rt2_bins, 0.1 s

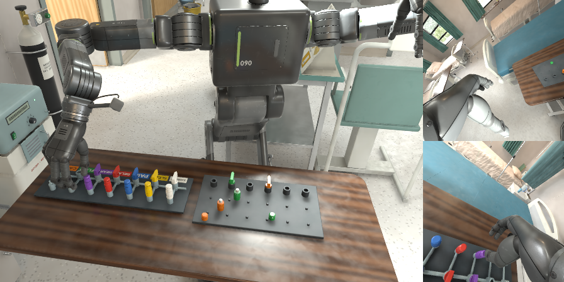R 428 -501 952, 1 0 -100, 90 -43 1, 33, tips 15 23 124, 24 70 125, 6 71 125, -10 41 65, -22 39 58. L 351 269 1227, 0 0 -100, -100 0 0, 96, tips 15 12 123, 21 -106 124, 4 -106 125, -13 -107 122, -28 -104 102. Base. Camera 1052 -239 1476, -82 8 -57, 9 100 0

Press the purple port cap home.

0 128 128 126 128 128 128 168 128 128 128 128 128 128 128 128 128 128 127 129 128 128 128 128 129 128 128 128 128 0 128 128 128 128 128 128 128 128 128 128 128 128 128 128 128 128 128 128
